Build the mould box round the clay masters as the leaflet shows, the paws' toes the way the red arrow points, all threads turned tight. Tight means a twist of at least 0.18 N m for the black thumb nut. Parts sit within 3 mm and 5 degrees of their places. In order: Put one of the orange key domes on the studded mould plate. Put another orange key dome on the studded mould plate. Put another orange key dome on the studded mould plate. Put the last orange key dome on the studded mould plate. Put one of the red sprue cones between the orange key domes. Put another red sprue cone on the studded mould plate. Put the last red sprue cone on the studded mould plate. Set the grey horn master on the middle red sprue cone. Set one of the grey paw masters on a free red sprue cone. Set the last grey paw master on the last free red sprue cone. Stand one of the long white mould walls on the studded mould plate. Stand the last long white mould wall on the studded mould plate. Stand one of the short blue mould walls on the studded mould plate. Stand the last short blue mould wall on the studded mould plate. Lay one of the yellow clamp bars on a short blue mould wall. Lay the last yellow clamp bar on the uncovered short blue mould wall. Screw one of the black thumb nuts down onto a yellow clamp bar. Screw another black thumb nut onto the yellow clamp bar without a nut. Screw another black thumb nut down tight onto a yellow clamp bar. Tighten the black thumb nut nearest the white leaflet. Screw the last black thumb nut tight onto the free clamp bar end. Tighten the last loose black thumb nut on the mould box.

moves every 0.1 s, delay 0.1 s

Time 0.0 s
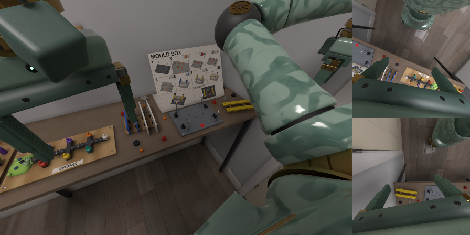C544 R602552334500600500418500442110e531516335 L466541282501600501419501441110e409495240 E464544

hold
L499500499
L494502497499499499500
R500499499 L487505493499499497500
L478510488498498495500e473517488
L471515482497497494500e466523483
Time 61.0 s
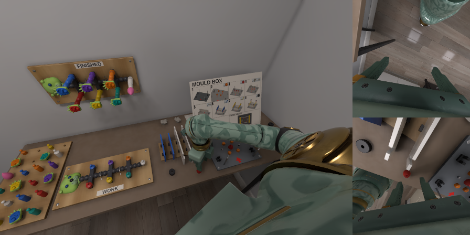C544 R526635315518598490554499584043e588589312 L382615203500600501547501412110e391509153 E464544

hold
hold
R503508500
R505516501e505503492
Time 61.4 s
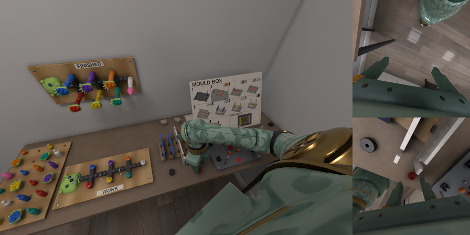C544 R524637313518598489552500585043e586591311 L382615203500600501547501412110e391509153 E464544

R504517500e505504492
R503515499
R502509499
hold
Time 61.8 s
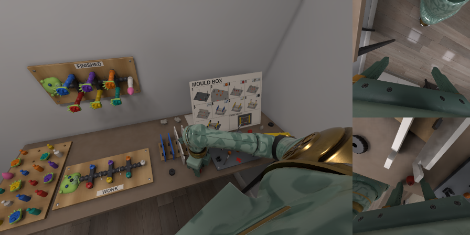C544 R526644313518598489552500585043e587593307 L382615203500600501547501412110e391509153 E464544

hold
R500499500500500501473
hold
R500500500
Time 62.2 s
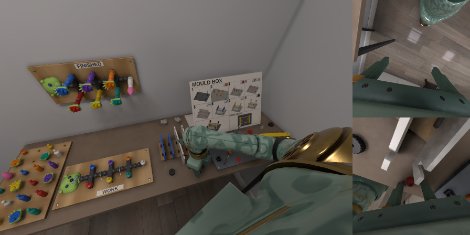C544 R526644313517598489552500585022e588593306 L382615203500600501547501412110e391509153 E464544

hold
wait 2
R503492504500501500500
R507484509500503500500
R516478517500508500500
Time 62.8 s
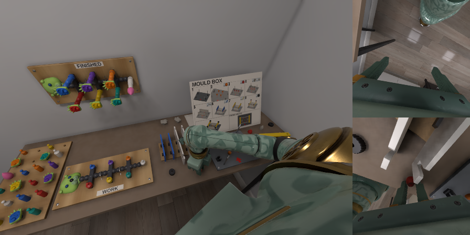C544 R527642314517598489553500585022e589590309 L382615203500600501547501412110e391509153 E464544

R527475524500513500500
R535478530500517500500e530464502
R539484532500520500500e530463497
R541493532500520499500e527467493
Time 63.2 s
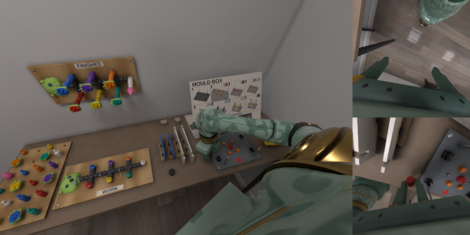C544 R539633325514598486570501571022e602575310 L382615203500600501547501412110e391509153 E464544

R541501531500518499500e521476490
R534509523500513499500e514490489
R525513514500509499500e507501490
R513510507e503504493
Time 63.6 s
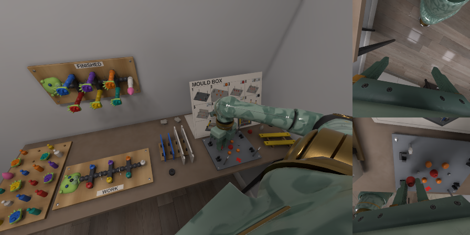C544 R553633336511598482584501554022e607569307 L382615203500600501547501412110e391509153 E464544

hold
hold
R500500499
hold
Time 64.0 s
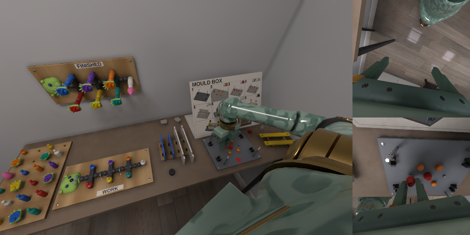C544 R557636338511598482586500551022e608570305 L382615203500600501547501412110e391509153 E464544

R501505499
R501510499499501500500
R500510500
R500508500
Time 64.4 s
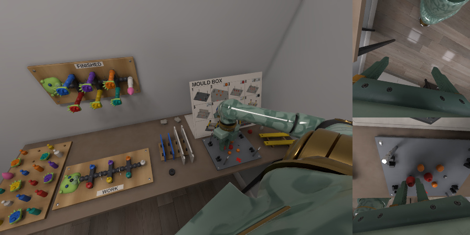C544 R557639338511598481587500550022e607572304 L382615203500600501547501412110e391509153 E464544

R500508499
R500508500
R500505500
hold
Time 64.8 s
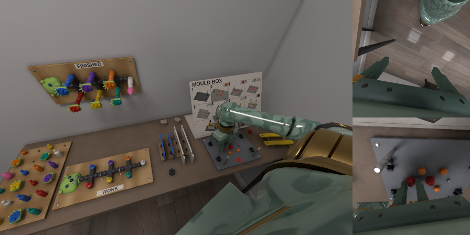C544 R557642338511598481587500550022e607575304 L382615203500600501547501412110e391509153 E464544

hold
R500500500
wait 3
R500500500500500500510
R500500500500500500508
hold
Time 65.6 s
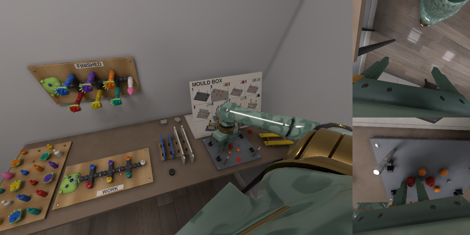C544 R557642338511598481587500550032e607575304 L382615203500600501547501412110e391509153 E464544

hold
R500495500
R501486500
R506478501
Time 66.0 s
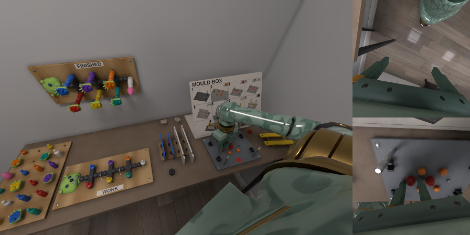C544 R557640338510598481587500550030e607574304 L382615203500600501547501412110e391509153 E464544

R516477504501500501500e513479495
R527480508503500502500e515489483
R538484514504502502500e514501474
R546488520505504501513e511509472
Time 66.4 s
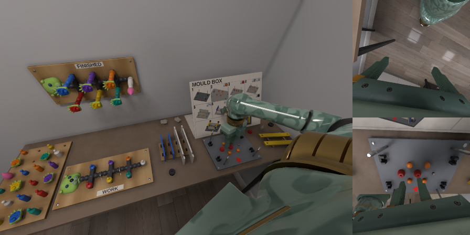C544 R567631342508599485587501549030e613567298 L382616203500600501547501412110e391510153 E464544

R549494524506506501500e506514475
R549500526506507501500
R548504528506507502500
R545508531506506502500
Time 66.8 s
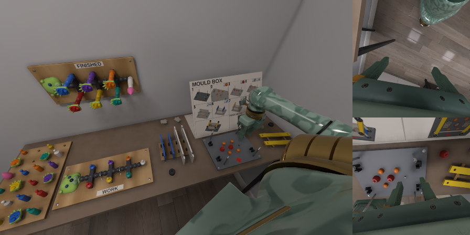C544 R588629353503600493591500541043e615573290 L382615203500600501547501412110e391509153 E464544

R540513534505506501500
R533517534505505501500
R523517529504504501500
R514513521503502500500
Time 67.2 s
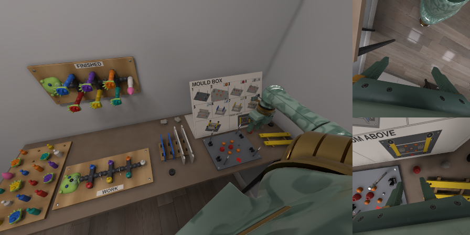C544 R602635366500600498594501533043e610577295 L382615203500600501547501412110e391509153 E464544

R506507511
hold
hold
hold
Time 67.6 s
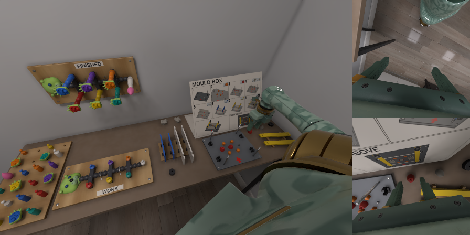C544 R604637369500600500594500533043e609577297 L382615203500600501547501412110e391509153 E464544

R499507500
R499515500e493510500
R499517500
R499515500
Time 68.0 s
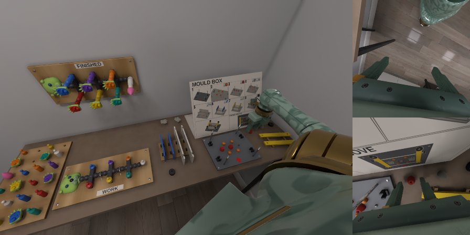C544 R603642369500600500594500533043e608580297 L382615203500600501547501412110e391509153 E464544

R500509499
hold
hold
R500499500500501500474
